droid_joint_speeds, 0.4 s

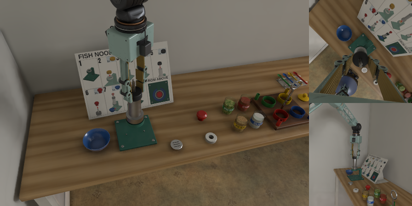R joints -29 43 81 0 57 169, 807 432 268, -1 -1 -100, 65 -76 0, 57. Torso joints 159. Camera 214 533 802, 68 -21 -70, -26 -97 3

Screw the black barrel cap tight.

[0.00, 0.00, 0.00, 0.00, 0.00, -0.01, 0.60, 0.000]
